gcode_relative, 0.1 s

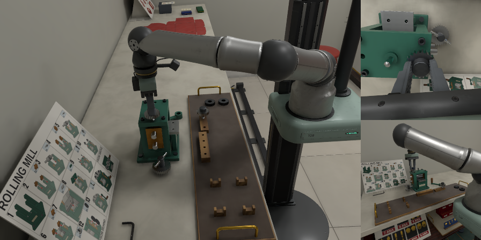R 149 -555 211, 0 0 -100, 99 12 0, 27. Base. Camera 973 -439 718, -83 -3 -56, 1 100 -7

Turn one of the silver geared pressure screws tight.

G91 G1 X0.0 Y0.0 Z0.0 A0.0 B0.0 C0.0 S41.9
